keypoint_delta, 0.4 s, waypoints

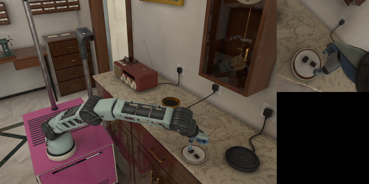R 239 678 708, 1 100 1, 91 -1 42, 39, tips 12 4 105, 13 75 106, 6 36 60, -9 34 52, -18 33 47. Camera 755, -2 49 87, 100 4 0

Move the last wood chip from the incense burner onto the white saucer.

R468440514495500497503500502t500498500i500501500m500500501r500500503l501500502
